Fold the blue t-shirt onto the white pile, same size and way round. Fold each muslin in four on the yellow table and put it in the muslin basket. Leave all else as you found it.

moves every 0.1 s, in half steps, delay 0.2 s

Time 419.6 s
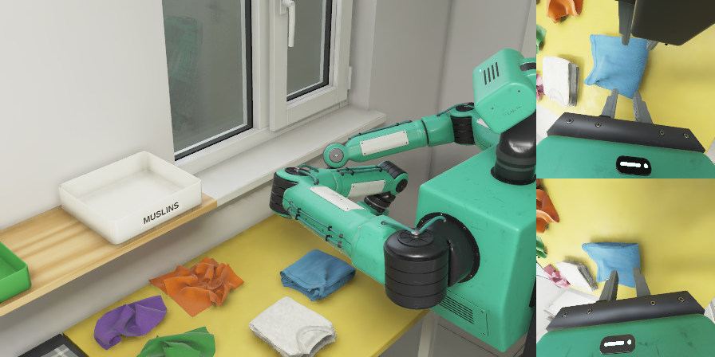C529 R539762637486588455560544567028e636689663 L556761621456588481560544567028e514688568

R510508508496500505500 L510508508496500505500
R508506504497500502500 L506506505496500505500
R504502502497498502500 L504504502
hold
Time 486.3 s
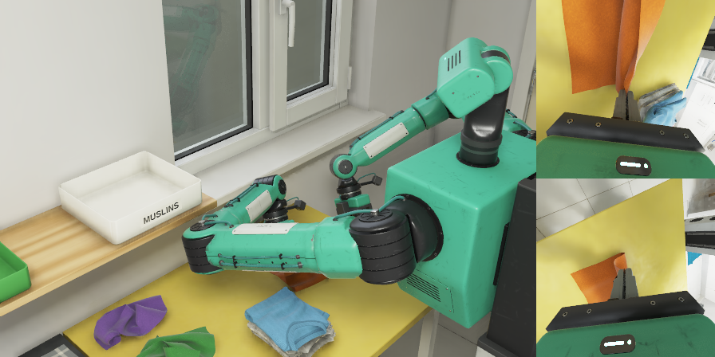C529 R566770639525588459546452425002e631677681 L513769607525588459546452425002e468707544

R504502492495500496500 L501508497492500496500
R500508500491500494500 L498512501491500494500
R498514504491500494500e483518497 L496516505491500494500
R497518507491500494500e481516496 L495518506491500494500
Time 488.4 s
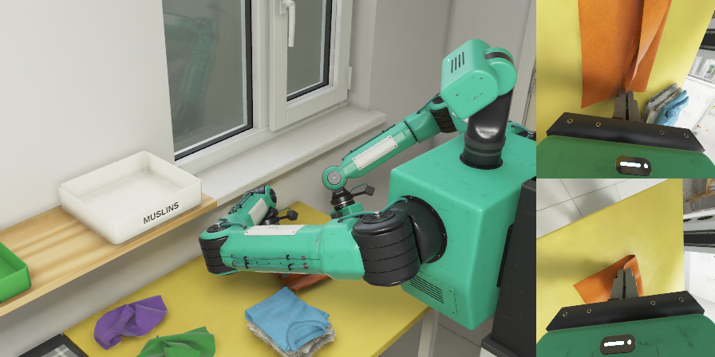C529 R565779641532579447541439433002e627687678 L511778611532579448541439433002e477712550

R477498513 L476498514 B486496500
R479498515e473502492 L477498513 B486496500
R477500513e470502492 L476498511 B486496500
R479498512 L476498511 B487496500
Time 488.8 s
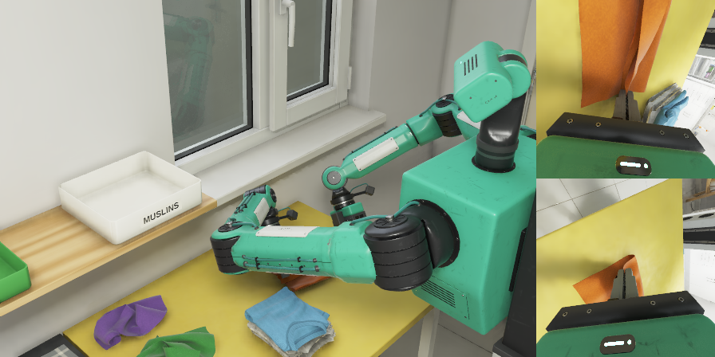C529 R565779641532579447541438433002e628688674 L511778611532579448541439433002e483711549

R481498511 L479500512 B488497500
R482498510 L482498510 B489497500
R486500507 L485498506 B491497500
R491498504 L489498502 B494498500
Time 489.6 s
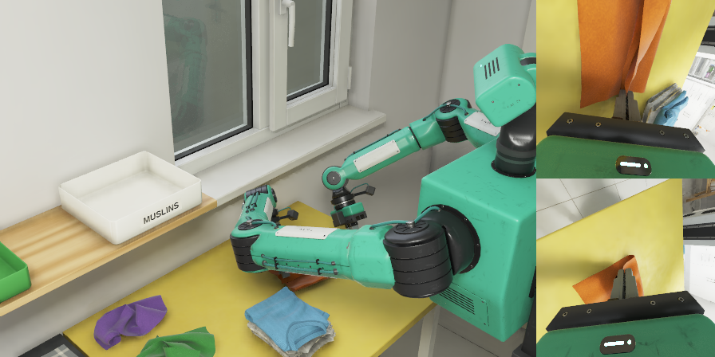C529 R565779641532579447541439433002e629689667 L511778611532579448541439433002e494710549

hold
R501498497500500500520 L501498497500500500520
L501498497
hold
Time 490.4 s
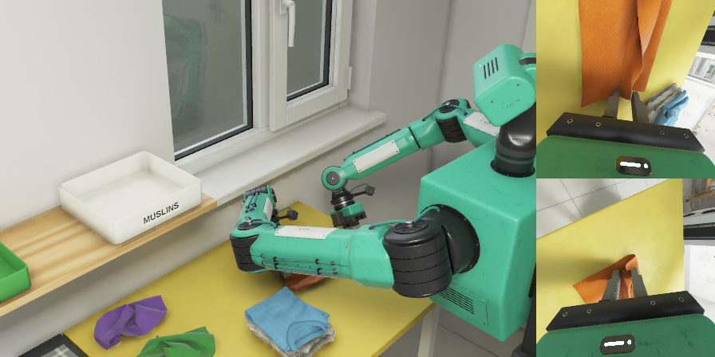C529 R565779641532579447541438433022e629689667 L511778611532579448541439433022e494710549

hold
hold
R502498499504500502500 L502498499504500502500
R502498499508500504500 L502498499508500504500
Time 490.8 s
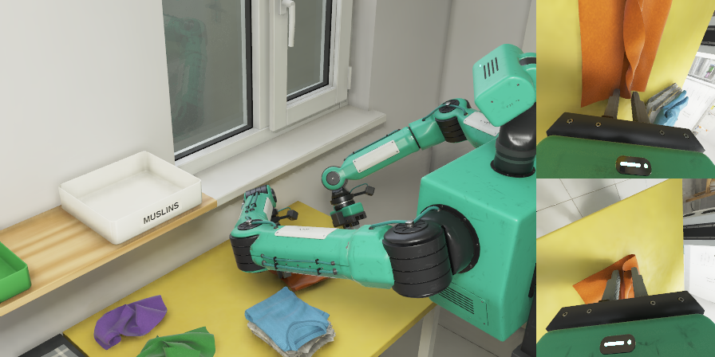C529 R565779641532579447541438433022e629689667 L511778611532579448541439433022e494710549

R500498500509500506500 L501498497508500504500
R499498498509500506500 L499500498509500506500
R498500501512500506500 L498500501512500506500
R498500504513500508500 L497498502513500508500
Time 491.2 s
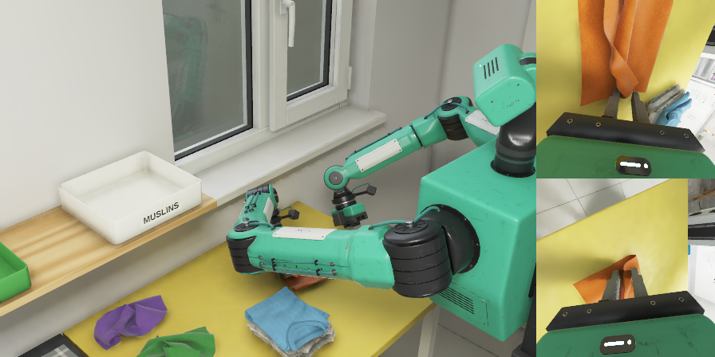C529 R565779641529582451543443430022e630687668 L511778611530582452543443430022e492710547

R496500505514500510500 L496500505513500508500
R496500505517500510500 L496500505516500509500
R496500508517500510500 L496500508516500509500
R494498509517500510500e501480502 L494500509517500510500
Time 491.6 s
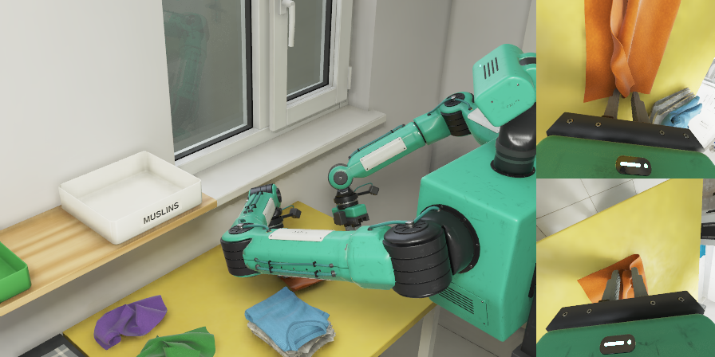C529 R564780642524589460546454424022e632685669 L510779612524588460546453425022e489709544

R494500512518500509500 L494500512517500510500
R492500513520500511500 L491500511518500509500
R491500516519500514500 L491500511520502511500
R488500521519500514500 L490500514518502512500
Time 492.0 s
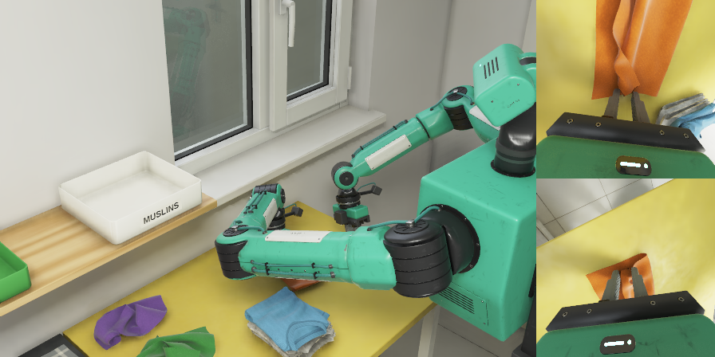C529 R562780645517595473549468419022e633680669 L509779615517594472549467420022e486708540

R482500530520500511500 L486498519518500512500
R478500535520500511500 L484500526520500511500
R477500537520500511500e489488498 L482500530520500511500e498494501
R478498535518500512500e488488496 L483500529517500510500e499494503
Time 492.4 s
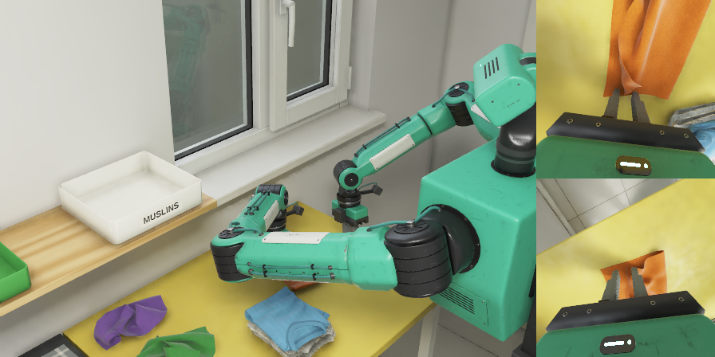C529 R559780650508599487552485416022e634677670 L506779619509599485551483416022e484707537

R482496527514500510500 L485498525517500510500e499498503
R488492521509500506500 L490496521513500508500e501498502
R490482517 L492488517508500504500
R492474513 L496482515
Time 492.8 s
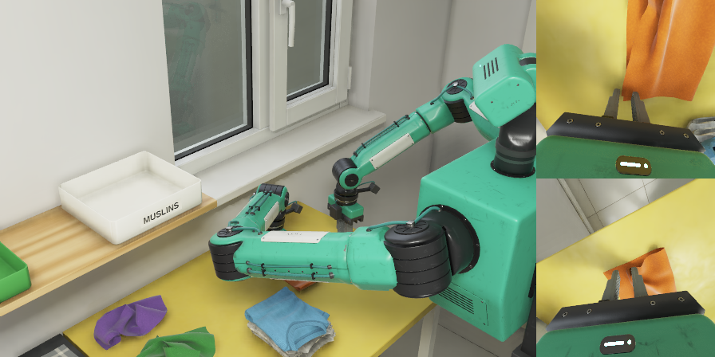C529 R555780658501600499552498415022e632675669 L502780625501600498552498415022e483706537

R494468509 L499474513
R496464508 L502470511
R498464504 L503470508
R498468501 L502470506
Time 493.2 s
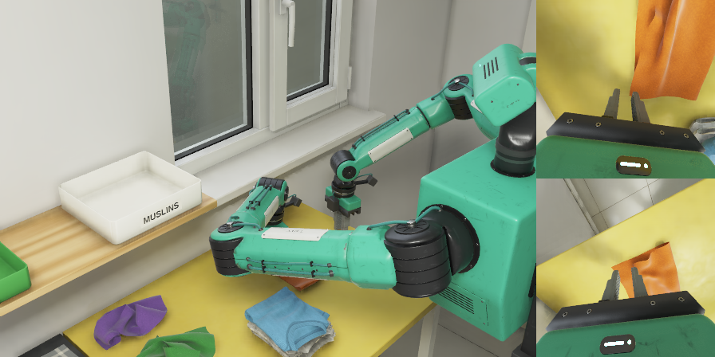C529 R553775661500600500552500415022e633672670 L501775629500600500552500415022e483704538

R498472501 L503474505
R500478500 L504480502
hold
hold
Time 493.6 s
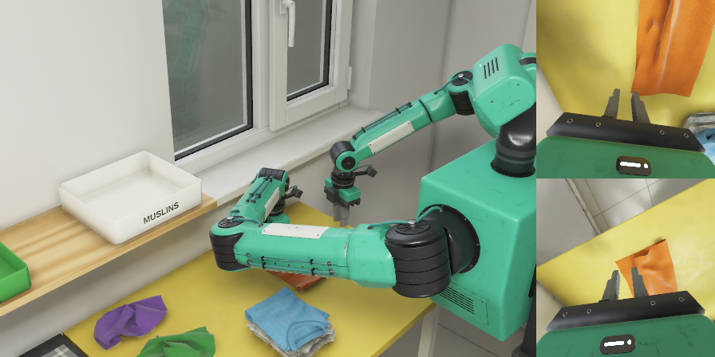C529 R552768662500600500552500415022e634669670 L502770630500600500552500414022e483702540

hold
R502498499 L499498498
R502498499500500500510
R505498494500498500500
R512498489500496500500e500496500
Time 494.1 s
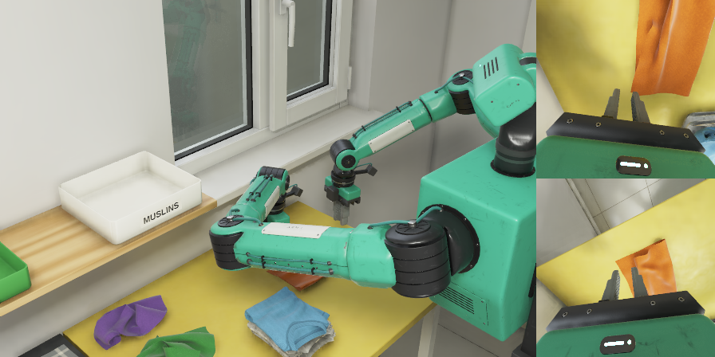C529 R552768662500600500552500415022e635669670 L502769630500600500552500414022e483701540

R519500485502492499500
R522502480503488501500
R524504479501486502500
R526506477500484500500 L502498499
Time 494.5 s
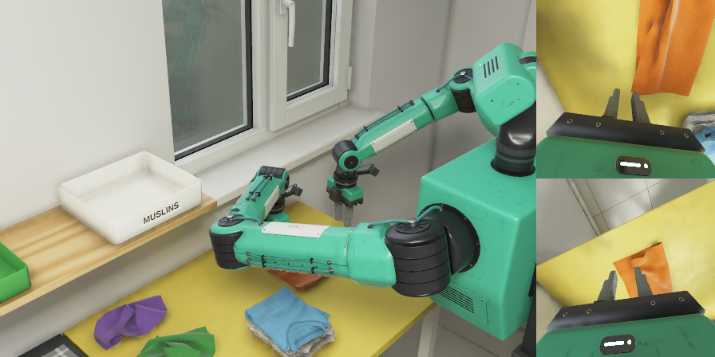C529 R555768660500600500555500416032e636668670 L502769630500600500552500414022e483701540

R526510477500484500500
R522512480500482500500
R518514483500484500500
R516518484499490498500
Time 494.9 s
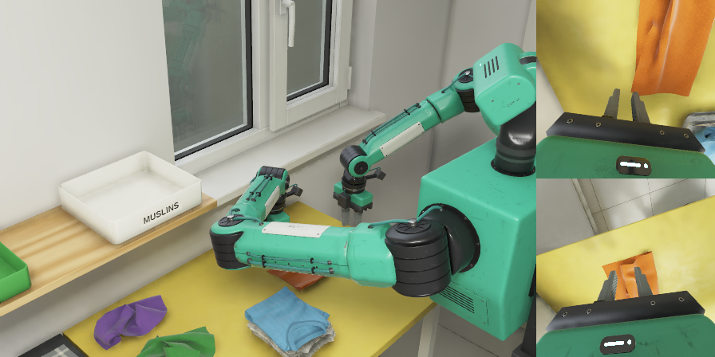C529 R560770655500600500564500423032e639668671 L502769631500600500552500414022e484701540

R512522489500494500500e492510498
R509524492
R507526493500500500500
R507528493
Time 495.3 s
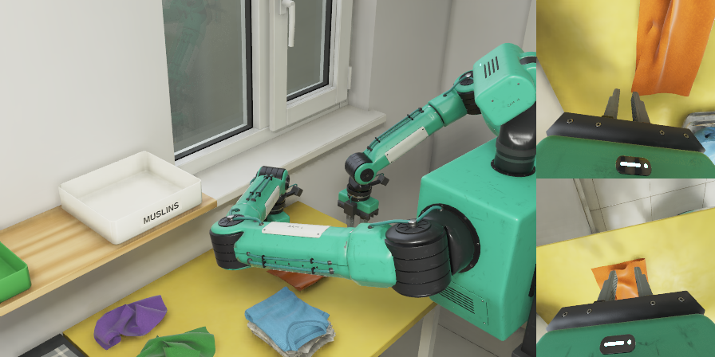C529 R563774653500600500571500429032e640669671 L502769631500600500552500414022e484701540

R504524495
R501518497
R501510497
hold
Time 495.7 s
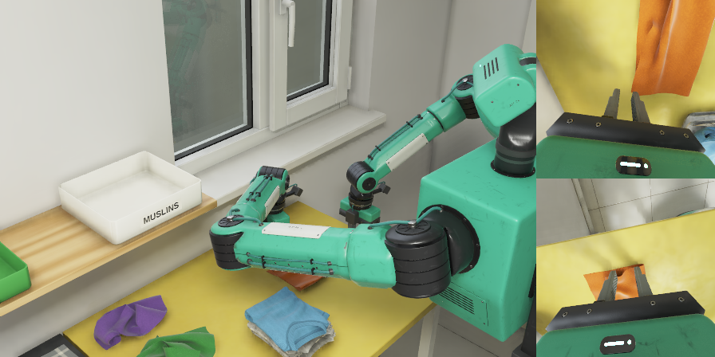C529 R564780651500600500571500429032e639673671 L502769631500600500552500414022e483701540

hold
hold
hold
R500498500500500500493
hold
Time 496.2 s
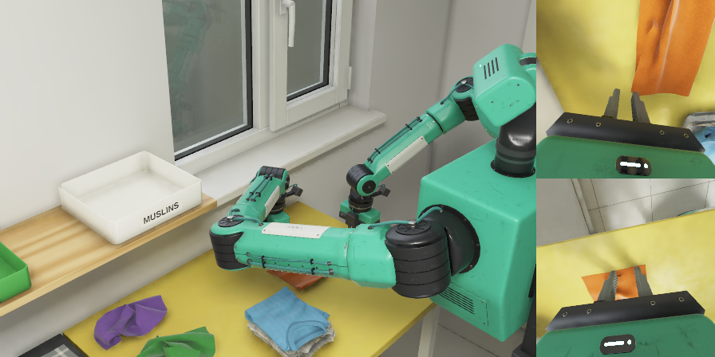C529 R564782651500600500571500429032e639674671 L502769630500600500552500414022e483701540

R501498497500500500493
hold
R501498497500500500493
hold
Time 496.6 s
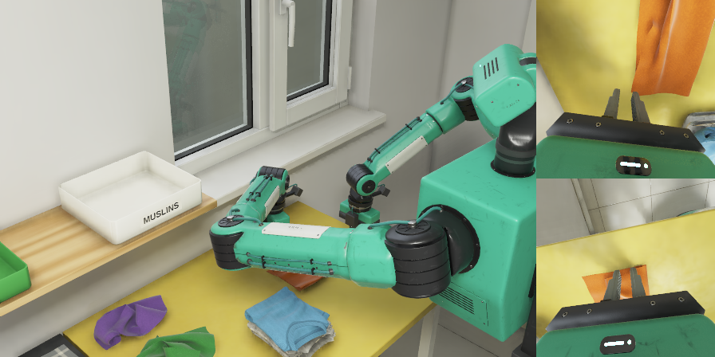C529 R564782651500600500571500429018e639674671 L502769631500600500552500414022e483701540

R501498497500500500496
hold
R502498499500500500497
hold
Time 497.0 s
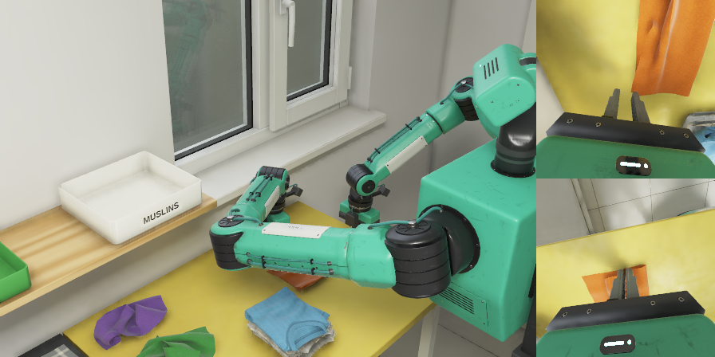C529 R564782651500600500571500429003e639674671 L502769631500600500552500414022e483701540

hold
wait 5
R499492498500500500536
R497486499
R496480501
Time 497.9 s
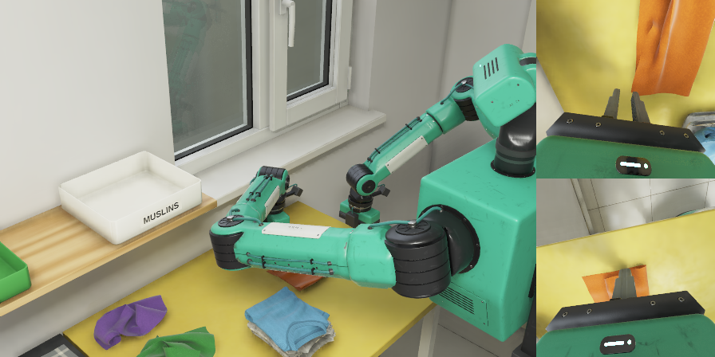C529 R564782651500600500571500429000e639674671 L502769631500600500552500414022e483701540

R496476501
R497478499
R497484499
R497490499
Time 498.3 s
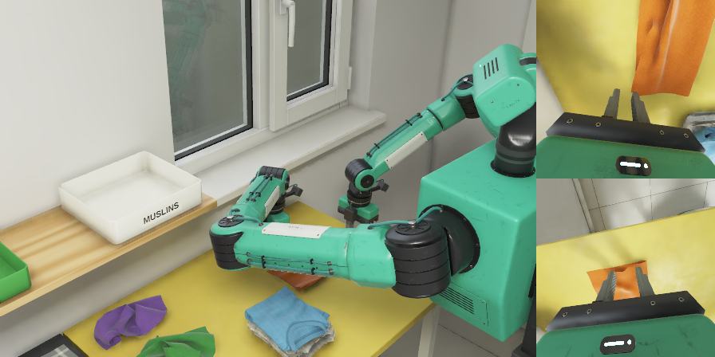C529 R563777652500600500571500429036e639672671 L502769631500600500552500414022e483701540

Re494494499
hold
hold
hold
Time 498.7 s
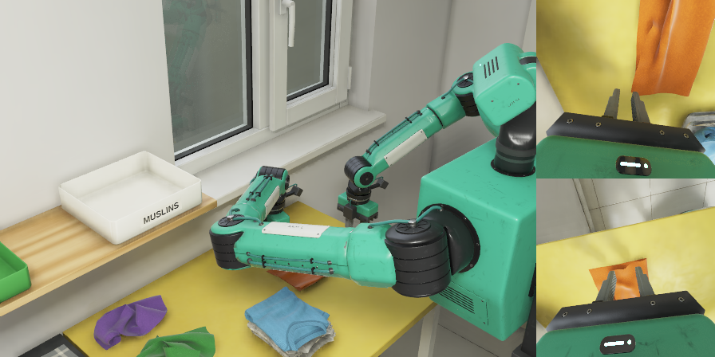C529 R562776652500600500571500429036e639671671 L502769631500600500552500414022e484701540

hold
R502504496
R504512495
R504520495
R504522495
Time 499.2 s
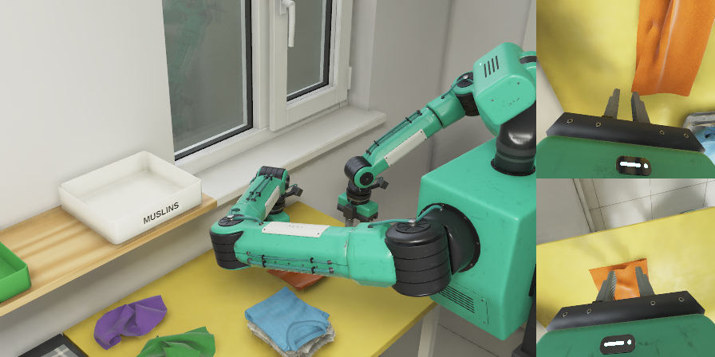C529 R563776652500600500571500429036e639671671 L502769631500600500552500414022e484701540

R503520493
R501514494
R502508496
hold
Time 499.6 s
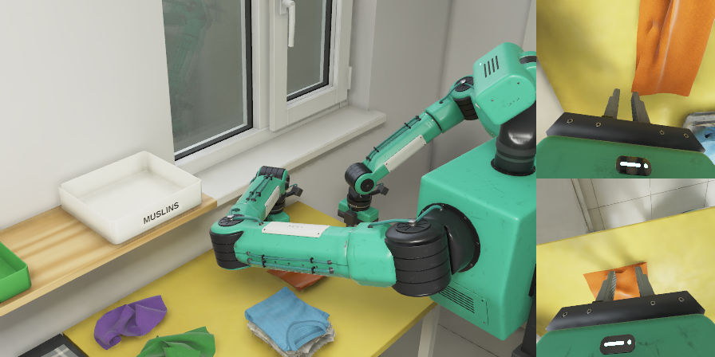C529 R563781651500600500571500429036e638674671 L502769631500600500552500414022e484701540

hold
R502500499500500500497
R502500499500500500508
R501500497500500500497
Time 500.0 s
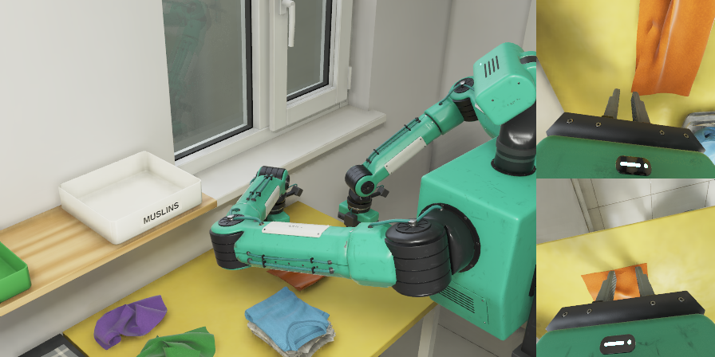C529 R563782651500600500571500429036e638674671 L502769630500600500552500414022e484701540

hold
R502500499500500500497
hold
R502500499500500500497
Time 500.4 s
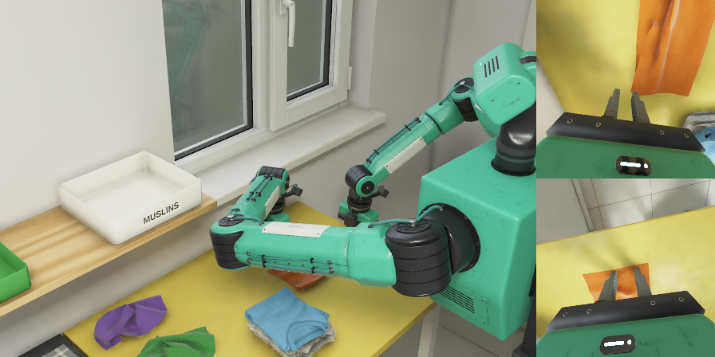C529 R563782651500600500571500429030e638674671 L502769630500600500552500414022e484701540

hold
R501500497502500499497
hold
R501500497499500498497
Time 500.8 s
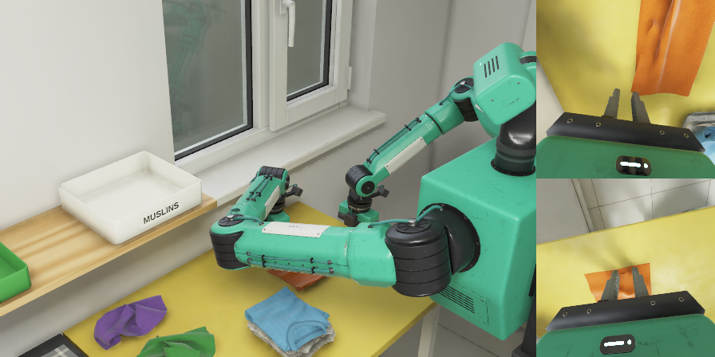C529 R563782651499600500571500429024e638674671 L502769630500600500552500414022e484701540

hold
R503500498500500500497
hold
R502500499500500500497
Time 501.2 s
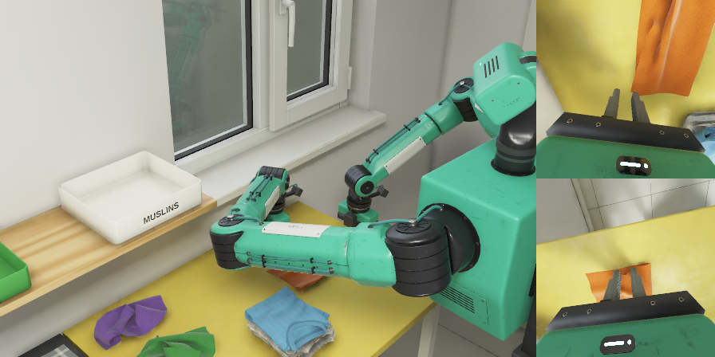C529 R563782651500600500571500429018e637674671 L502769630500600500552500414022e484701540

hold
R502500499500498500497
hold
R501500497500500500497
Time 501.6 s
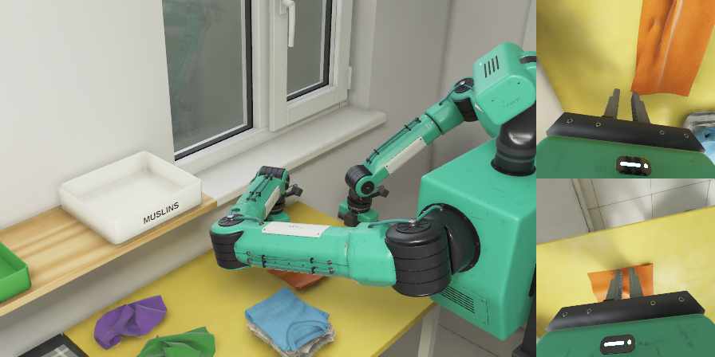C529 R563782651500600500571500429012e638674671 L502769630500600500552500414022e484701540

hold
R501500497500500500497
hold
hold
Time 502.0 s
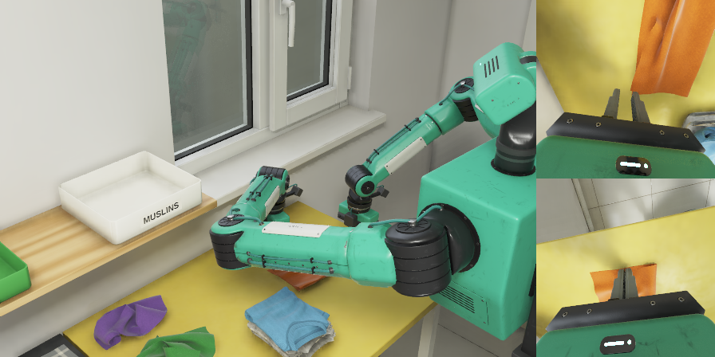C529 R563782651499600500571500430001e638675671 L502769630500600500552500414022e484701540

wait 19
R504492499500506500500
R504486499500510500500
R504482499500510500500
R504482499502510499500
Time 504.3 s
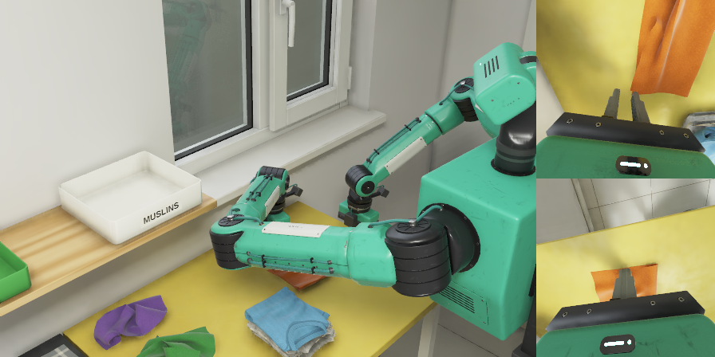C529 R563782651499600500570500428000e638674671 L502769631500600500552500414022e484701540

R503488501
R500494500500502500500
hold
hold
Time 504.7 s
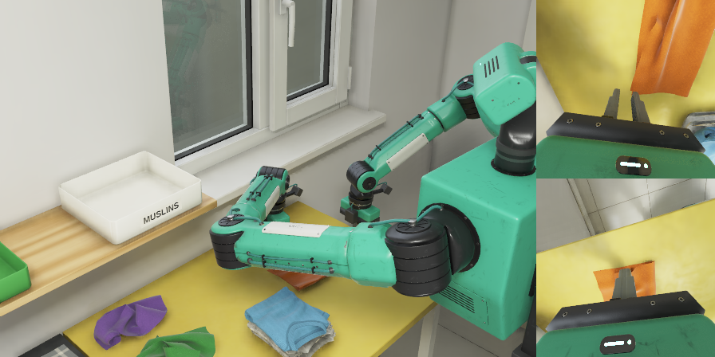C529 R564779651500600500565500424000e639673671 L502769630500600500552500414022e484701540

R503496498498504501526e497498499 Le502502506
R503494498497510502500
R503492498493514505500
R504490499492516506500
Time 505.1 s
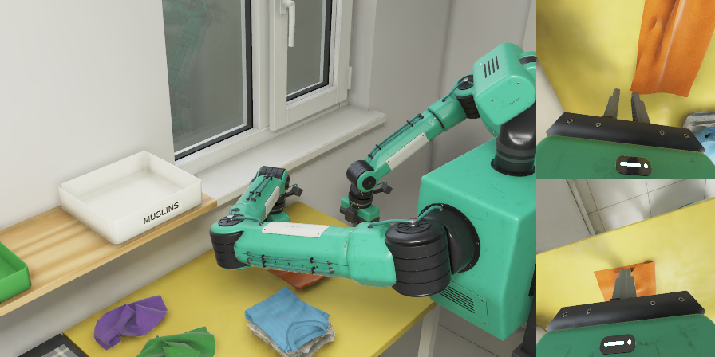C529 R564779651499600500564500423001e640672671 L502769631500600500552500414022e484701540

R506490498492518506500
R506490498492520506500
R504490499490522507500
R504488499488524508500
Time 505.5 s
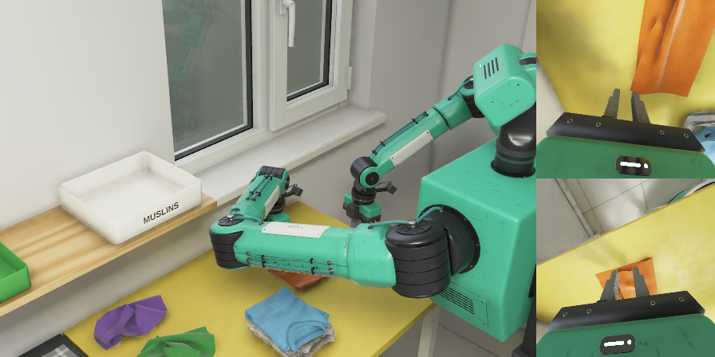C529 R565777651495600494554498416026e645672672 L502769631500600500552500414022e483701540

R507488500488526508500
R507490500488528508500e528506502
R506492498486528507500e528508502
R505494497483528507500e528510502
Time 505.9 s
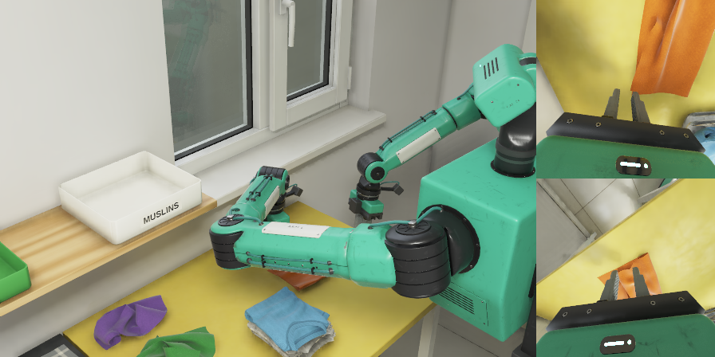C529 R566775652488599488538493408026e652674673 L502769631500600500552500414022e483701540

R506498498482530505500
R504498499480528502500
R504498499478528500500
R503498498477530499500 L501498497
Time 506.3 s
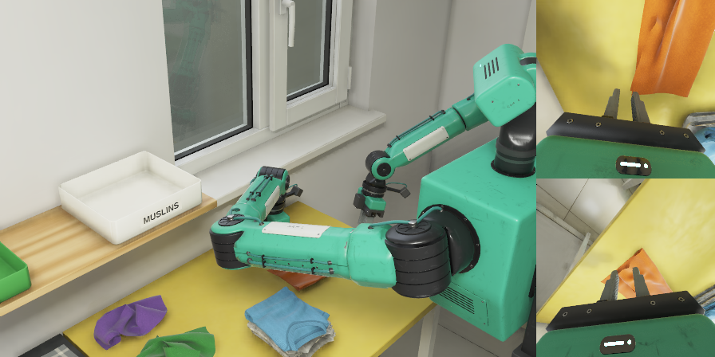C529 R567774652480596480517483403026e659675673 L502769631500600500552500414022e483701540

R505498497477530499500
R503498498478530500500
R503498498478528500500
R503498498477528501500
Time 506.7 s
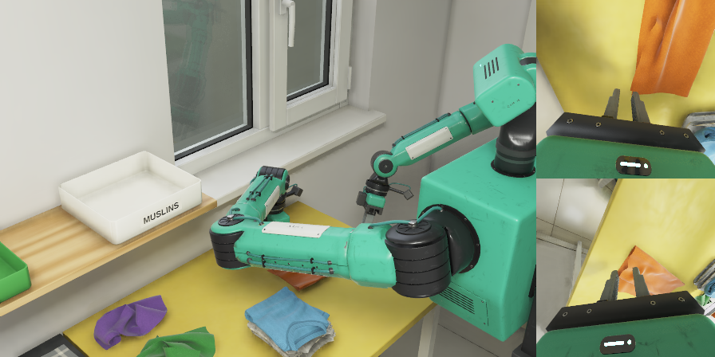C529 R568774652474591469495466406026e664679673 L502769631500600500552500414022e483701540

R503498498478528500500e518514498
R503498498478528500500
R503498498480526499500
R503500498480524499500
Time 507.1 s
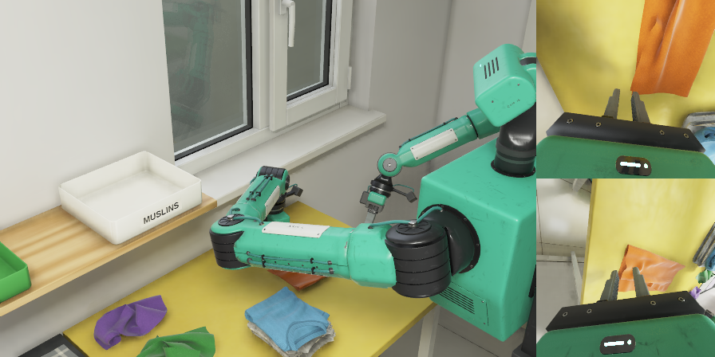C529 R569774652466585460476451416026e670683672 L502769631500600500552500414022e483701540

R502498499481524501500
R502500496483524500500
R502498496486520500500
R502498496486518500500
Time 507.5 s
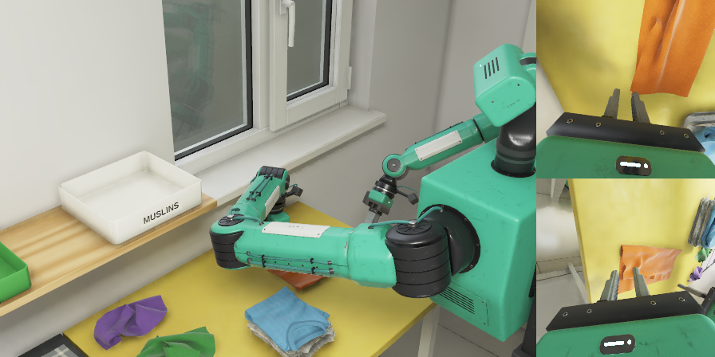C529 R569774652458579455460439431026e674686671 L502769631500600500552500414022e483701540

R501498497486516500500
R501500497488516501500e502506499
R501500497493512500500
R501496497493510500500
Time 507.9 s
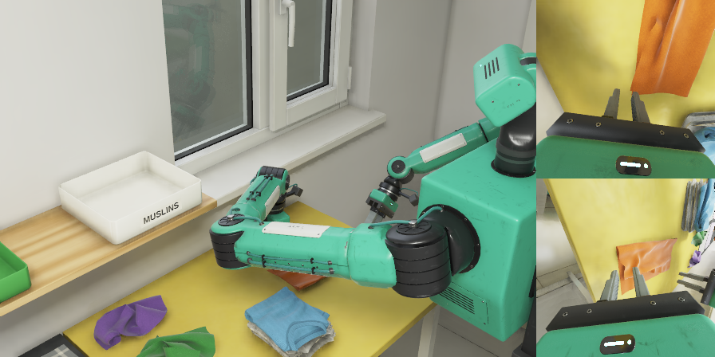C529 R570774652451573453451432445026e678689670 L502769631500600500552500414022e483701540

hold
hold
hold
hold
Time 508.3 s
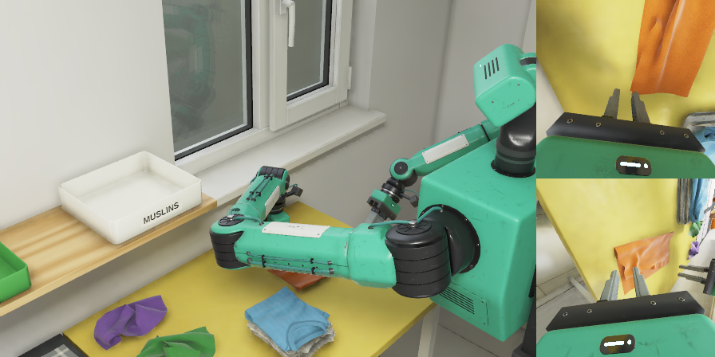C529 R570774652448571452447429453026e679689670 L502769631500600500552500414022e483701540

hold
hold
R499498496
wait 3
R501496497503496501510 L503498493500500500514
R499496496507492500500 L506498488
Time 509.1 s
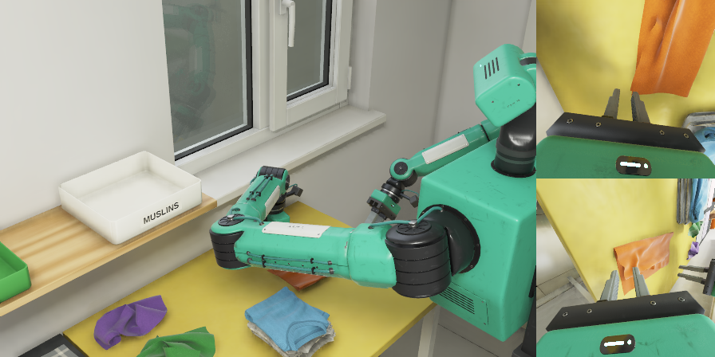C529 R570774651448571452448429453026e679689670 L502769631500600500552500414022e483701540

R498496494509490499500 L509498484500498500500
R498496494509488499500 L509498482
R500496493509486499500 L511498480500498500500
R500496493512484499500 L514500478
